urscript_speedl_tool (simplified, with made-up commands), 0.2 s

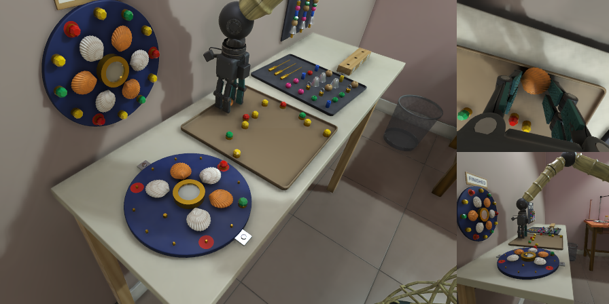R 34 497 751, -1 100 0, 63 1 78, 50. Base. Camera 523, 4 69 73, 100 -6 0

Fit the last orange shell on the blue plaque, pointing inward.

speedl(in_tool([0.001, 0.002, -0.062, 0.00, 0.02, 0.00]), a=5)
rq_move(163)
set_base([0.000, 0.000, 0.00])
